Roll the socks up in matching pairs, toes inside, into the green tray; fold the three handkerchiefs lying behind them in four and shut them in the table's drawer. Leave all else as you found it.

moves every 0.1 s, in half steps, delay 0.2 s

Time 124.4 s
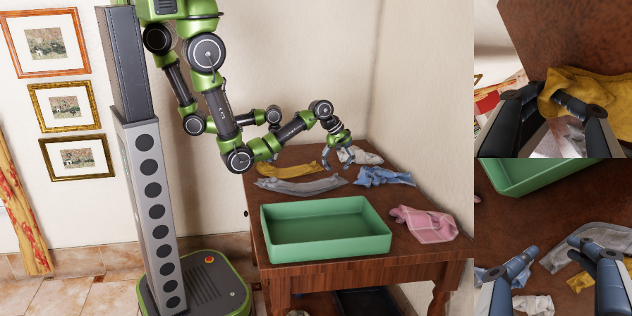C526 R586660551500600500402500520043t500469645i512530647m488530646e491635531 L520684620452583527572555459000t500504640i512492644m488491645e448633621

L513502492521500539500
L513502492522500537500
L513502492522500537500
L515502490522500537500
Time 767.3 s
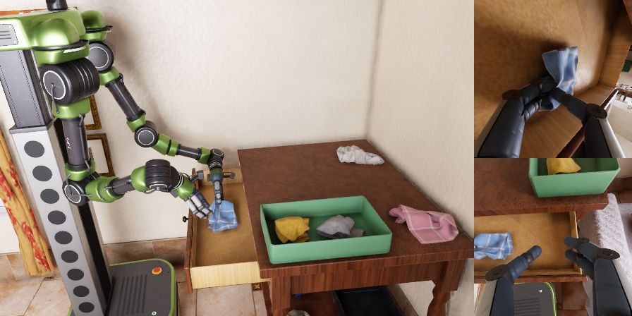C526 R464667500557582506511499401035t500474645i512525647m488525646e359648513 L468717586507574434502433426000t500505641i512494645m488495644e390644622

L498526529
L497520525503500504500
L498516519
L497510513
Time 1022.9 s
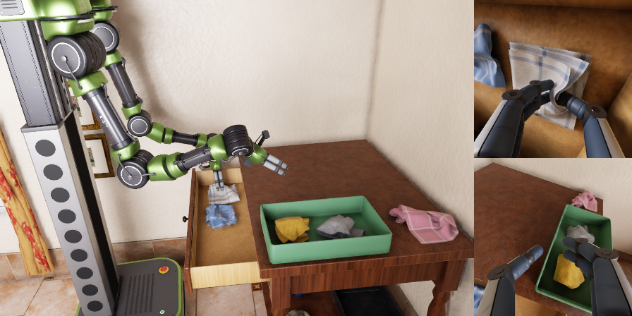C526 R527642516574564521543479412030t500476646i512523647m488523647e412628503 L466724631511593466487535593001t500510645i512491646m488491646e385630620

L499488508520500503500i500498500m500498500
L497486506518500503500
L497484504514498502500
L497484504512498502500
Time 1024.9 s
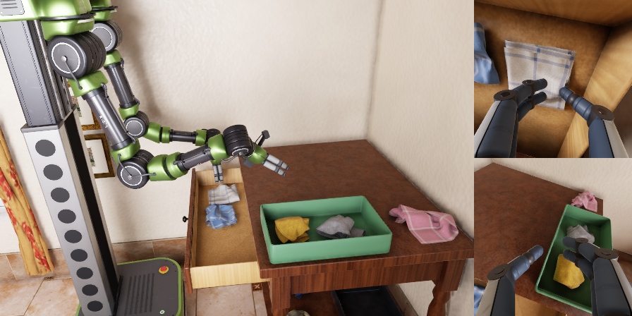C526 R527642516574564521543479412030t500476646i512523647m488523647e412628503 L465714634508599487484514598019t500519646i512483647m488483646e381631618

L500482502
L500482500
L498484500
L498484500
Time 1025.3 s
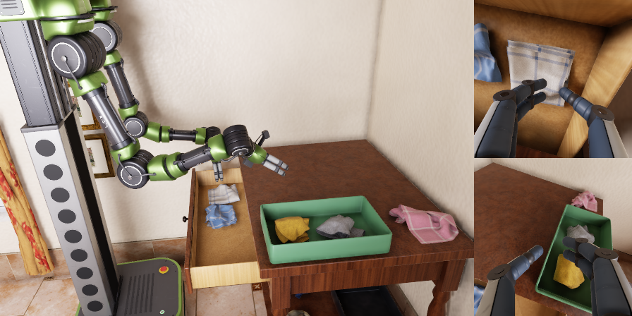C526 R527642516574564521543479412030t500476646i512523647m488523647e412628503 L466711635508599487485514598019t500519646i512482647m488482646e381631618

L498484500
L498484502
L500482502t500502500i500499500m500499500
L500482502
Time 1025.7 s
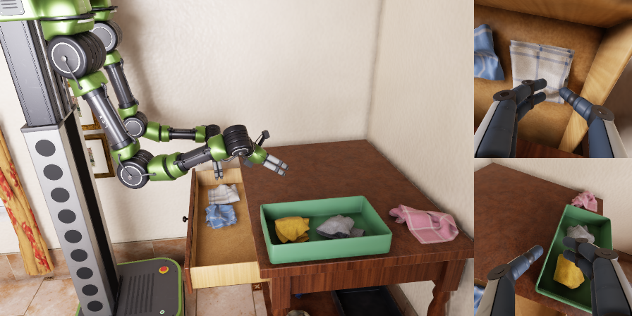C526 R527642516574564521543479412030t500476646i512523647m488523647e412628503 L466709635508599487484514598019t500519646i512482647m488482646e380631618

L500482500t500501500
L498484500
L498482500
L498482500
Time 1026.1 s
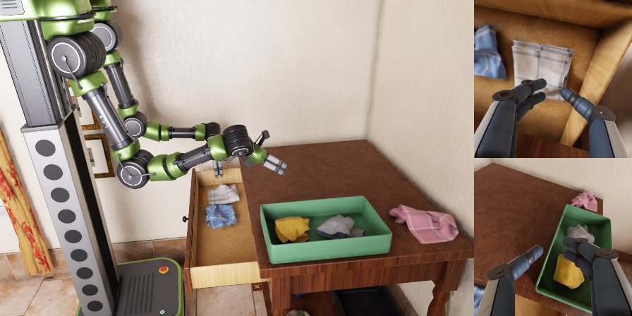C526 R527642516574564521543479412030t500476646i512523647m488523647e412628503 L466706635508599487484514598022t500520646i512481647m488482647e380631618

L498482500
L498484500
L500484500
L498484500
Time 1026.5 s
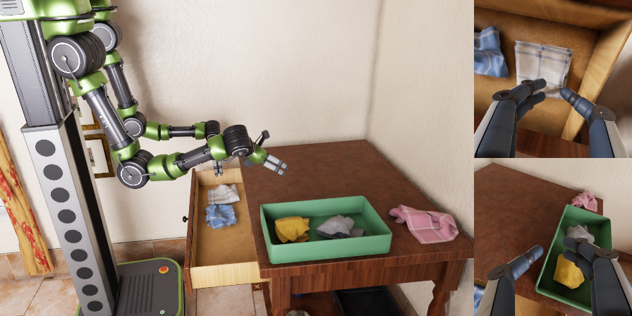C526 R527642516574564521543479412030t500476646i512523647m488523647e412628503 L466704635508599487484514598022t500520646i512481647m488481647e379631617

L498482500
L498482500t500501500i500499500m500499500
L500482500
L500484500
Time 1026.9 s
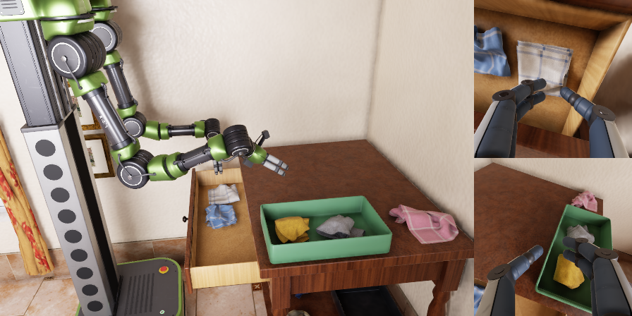C526 R527642516574564521543479412030t500476646i512523647m488523647e412628503 L466701635508599487484514598022t500520646i512481647m488481647e379631617

L498482500m500499500
L498482500
L498482500
L498484500
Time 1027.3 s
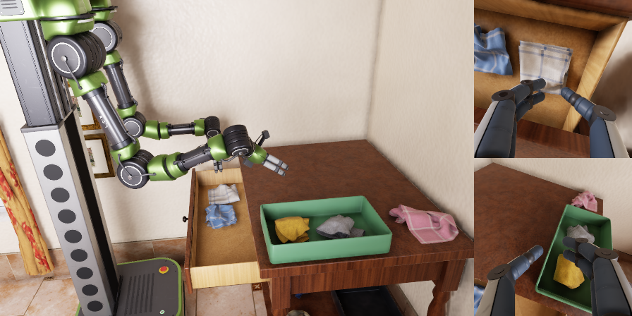C526 R527642516574564521543479412030t500476646i512523647m488523647e412628503 L466699635508599487484514598023t500521646i512480647m488480647e379631617

L498484500
L498482500
L498482500
L498482500
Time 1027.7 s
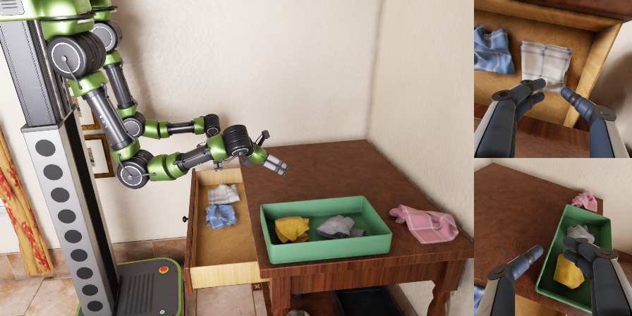C526 R527642516574564521543479412030t500476646i512523647m488523647e412628503 L466696635508599487485514598024t500521646i512480647m488480647e378631617

L500484500
L500488500
hold
hold
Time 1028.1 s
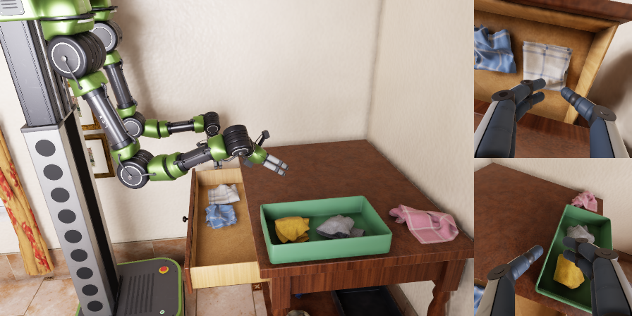C526 R527642516574564521543479412030t500476646i512523647m488523647e412628503 L466694634508599487484514598024t500521646i512480647m488480647e378631617

hold
R500498500500500502500t500501500i500499500m500499500 L506488499499498496500t500503500i500497500m500497500
R502496500 L515478496498494490500
R504496499498500502500 L529462492495488481500
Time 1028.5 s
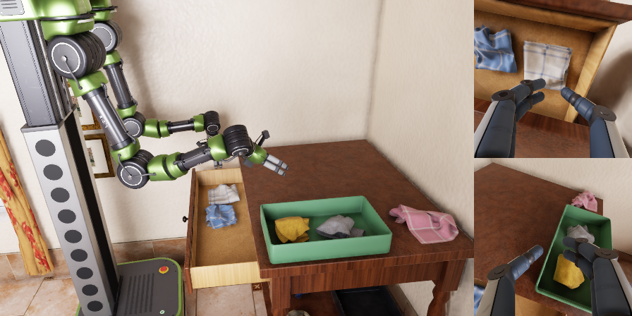C526 R527642516574564521543479412030t500476646i512523647m488523647e412628503 L466693634508599487484514598024t500521646i512480647m488480647e378631617

R506496499498498502500 L540452490492484474500
R507496497498498502500 L548444487488482470500
R509496497498498502500 L552438488486480470500
R510494498495498503500 L555436486485480467500
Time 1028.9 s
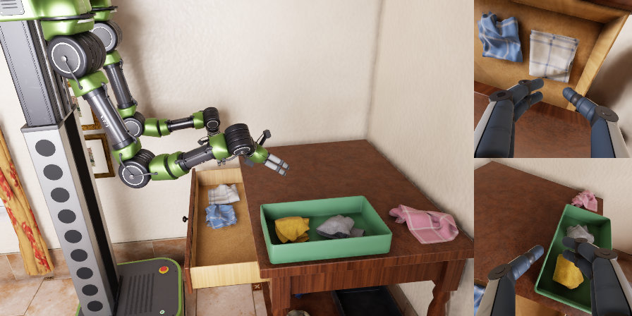C526 R528641516573565520543479412028t500477646i512522647m488522647e413627502 L471688633518597485480519596029t500524646i512478647m488477647e378631617

R512494498495498503500 L555432486485480467500
R514494498495498503500 L553430486483480467500
R515494496495496503500 L549430483480478469500
R517492496495496503500 L547430483478478468500
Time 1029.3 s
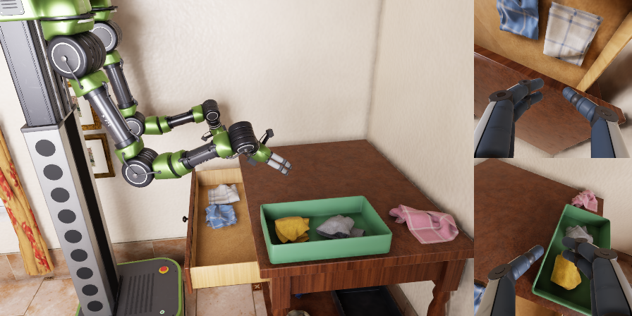C526 R530641516572567520545478413028t500477646i512522647m488522647e416626502 L480678631536591480474530592030t500524646i512477647m488477647e379631617

R517492496493496505500 L545432480476476470500
R517494496493496505500 L541436480474476472500
R517492496493498505500 L537444479470476473500
R517492496495496505500 L533450479467476475500
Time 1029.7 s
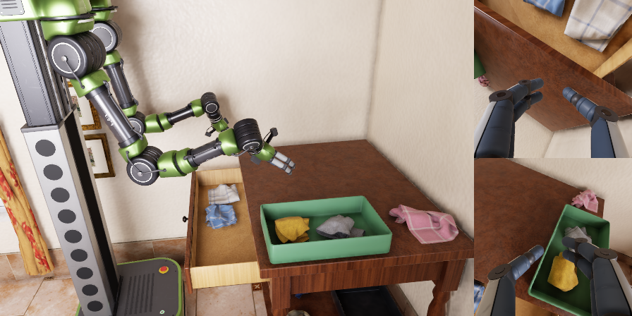C526 R533640515570569520547477415028t500477646i512522647m488522647e420625502 L488667628553581476470544584030t500524646i512477647m488477647e379631618

R517492496495496505500 L532456478465476479500
R519492497493496503500 L528458476464478481500
R519494497493498503500 L528458476464478483500
R519492497493498503500 L526458476462478482500
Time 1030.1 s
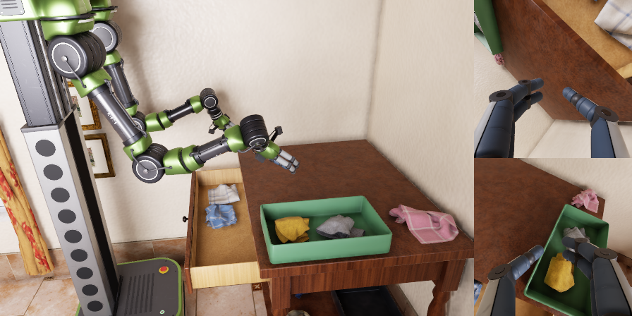C526 R536639515568571519549475417028t500477646i512522647m488522647e425623501 L494659624566569471466562571030t500524646i512477647m488477647e380631618

R517492496495496505500 L524458477462478484500
R517492496495496505500 L521458479460480486500
R517492496495496505500 L519458479459480488500
R517494496493496505500 L517458478459482488500
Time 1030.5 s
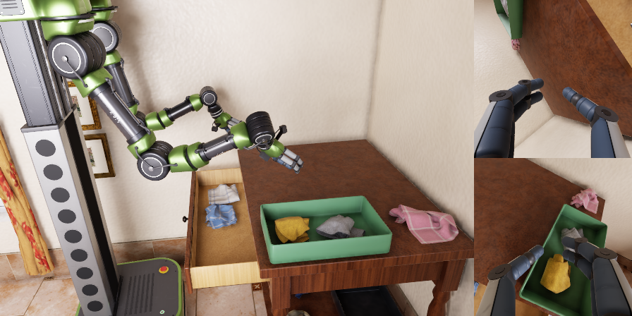C526 R539639514566573518551474418028t500477646i512522647m488522647e429620501 L499652620575557467465577553030t500524646i512477647m488477647e380631618

R517492496493496505500 L517458480459482490500
R517494496 L515458480459484490500
R519492497493496503500 L513456482457484492500
R517494496493496505500 L513456482456484494500
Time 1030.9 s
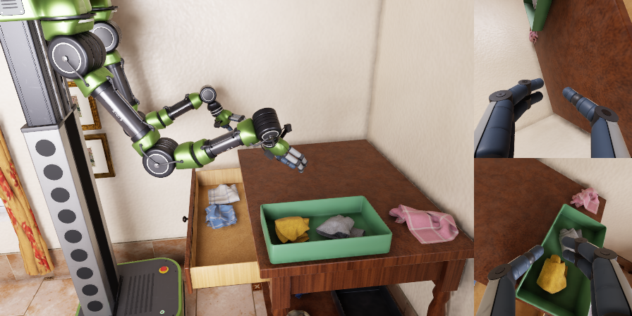C526 R542638513563576517554473420028t500477646i512522647m488522647e433618501 L502646617582544464466589531030t500524646i512477647m488477647e380631618

R517492496 L511456483456484496500
R517492496495498505500 L510458485456484496500
R519492497495498503500 L508458485456486497500
R519492497493496505500 L506460485456488497500
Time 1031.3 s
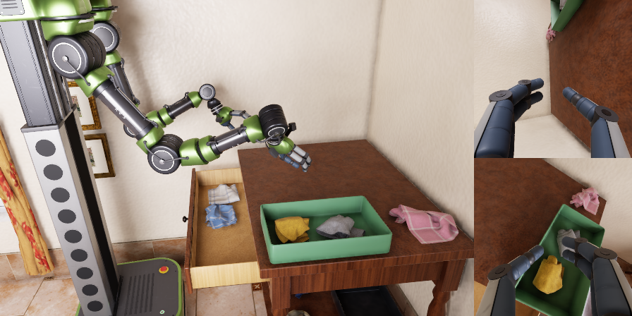C526 R544637513561578516556472422028t500477646i512522647m488522647e438615500 L504639614587533463467594507030t500524646i512477647m488477647e381631619

R517492496493496505500 L504460486456488499500
R517492496493496505500 L504460488455488501500
R517492496495496503500 L502462488455490501500
R517492496495496503500 L502462488453490503500
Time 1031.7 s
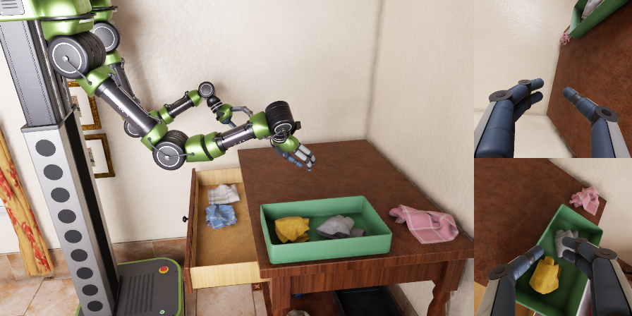C526 R548636512559580514558471424028t500477646i512522647m488522647e442612500 L506633612590523462468593482030t500524646i512477647m488477647e381631619

R517492496493496503500 L500464488453492503500
R517492496493498505500 L499464490455492505500
R519492497493498505500 L499464492455494505500
R519494497495496505500 L497464491454496507500
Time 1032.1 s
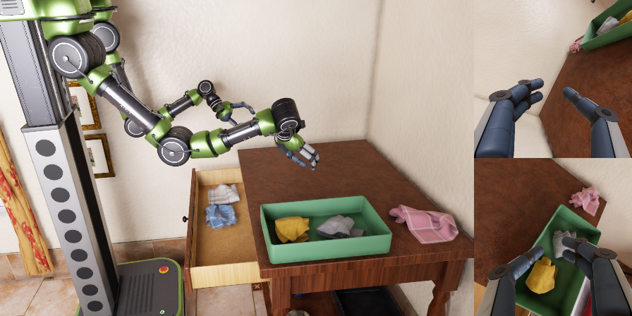C526 R551636511557581513560470426028t500477646i512522647m488522647e446608500 L506627610591516463468585458030t500524646i512477647m488477647e381631620

R519494497495496505500 L497466491454496507500
R516494498495496505500 L495466491454496507500
R516492498493496503500 L495466493454498507500
R515492496493496503500 L493466495454498509500
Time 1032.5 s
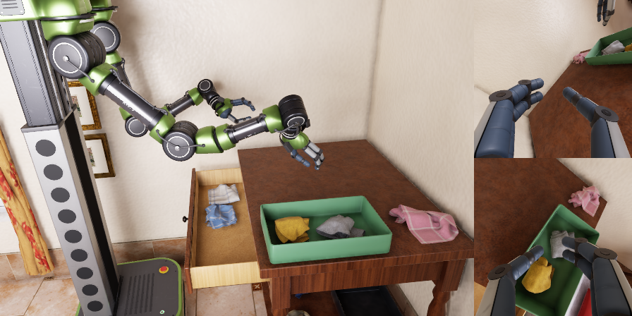C526 R554635511554583512562469428028t500477646i512522647m488522647e450604500 L506622609592510462466571438030t500524646i512477647m488477647e381631620

R517492496493496503500 L492468497454500509500
R515492496495498503500 L492468497456502512500
R514492498495498503500 L492468497456502512500
R512494498495498503500 L490468497456504512500
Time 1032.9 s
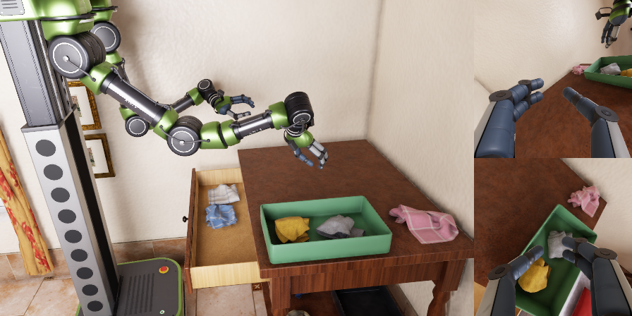C526 R557634510552585510565468430028t500477646i512522647m488522647e454600500 L506617608592506461464552423030t500524646i512477647m488477647e381631620

R512494498495498503500 L490470499456504512500
R510494498495498503500 L490470501456506510500
R509496497 L490472501458506510500
R506494499498498502500 L490476501464506509500
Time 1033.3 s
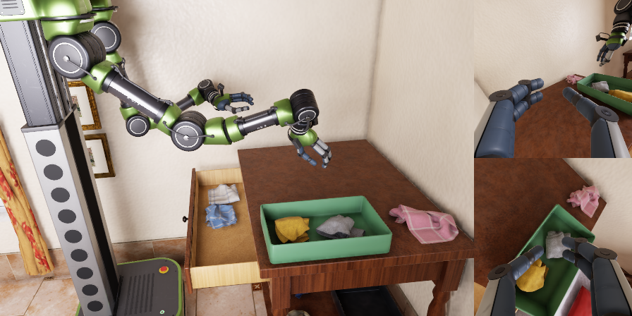C526 R559634510550586509566468432028t500477646i512522647m488522647e457597500 L505612607591502459460530413030t500524646i512477647m488477647e382631621

R504496499498498502500 L492480501471504508500
hold
L496492501
hold
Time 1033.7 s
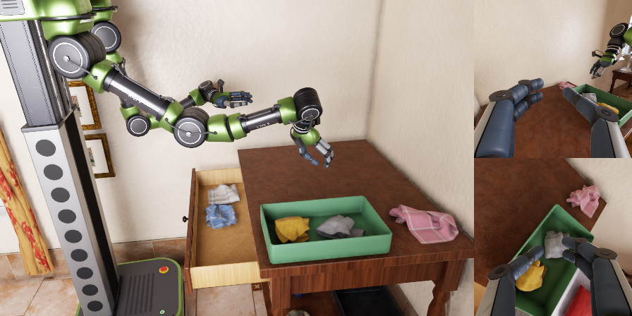C526 R560633509549587508567468433028t500477646i512522647m488522647e459594501 L504608607590499456456511411030t500524646i512477647m488477647e382631621

L496498501498500500500
hold
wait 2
B505498500
B512493500
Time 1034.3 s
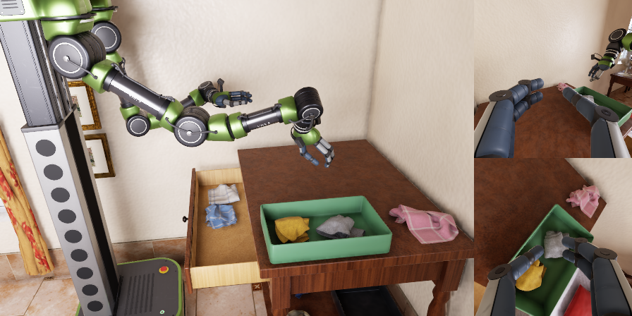C526 R561633509549587508567468433028t500477646i512522647m488522647e460593501 L503608607590498456456508410030t500524646i512477647m488477647e382631621

B522488500
B531483500
B539480500
B545476500
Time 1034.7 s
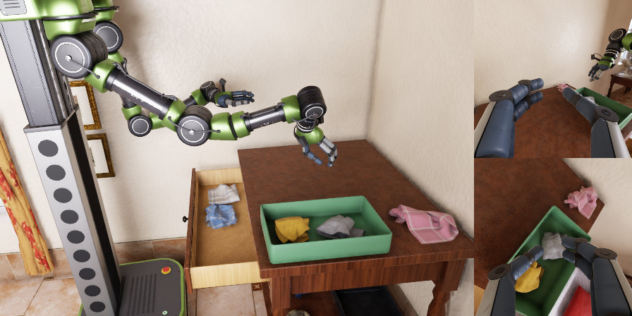C526 R564632508550587507567467433028t500477646i512522647m488522647e465593499 L507607606590498456456508410030t500524646i512477647m488477647e387631620

B549474500
B553472500
B554472500
B554471500
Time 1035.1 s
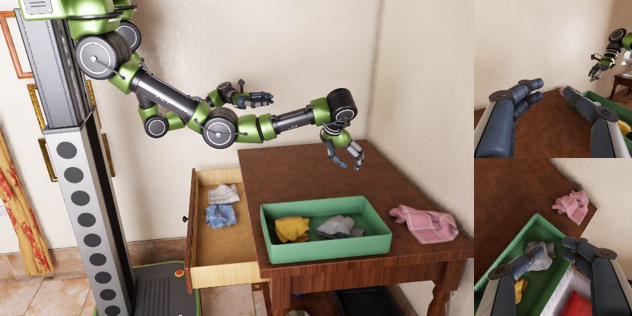C526 R585633501549587508567468433028t500477646i512522647m488522647e484593492 L528608599590498456456508410030t500524646i512477647m488477647e406631613

B552472501
B549474501
B543477500
B537480499
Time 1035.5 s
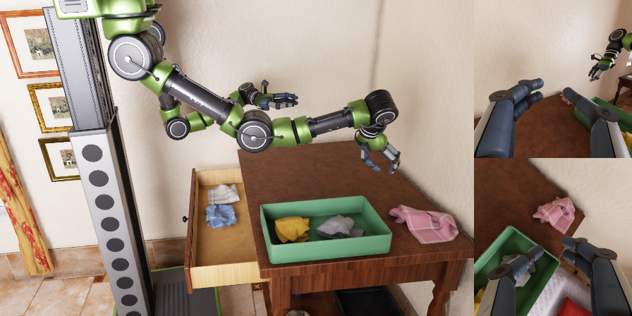C526 R609633493549587508567468433028t500477646i512522647m488522647e508593484 L552608590590498456456508410030t500524646i512477647m488477647e430631604

B529484500
B521489500
R493496503 B512494500
hold
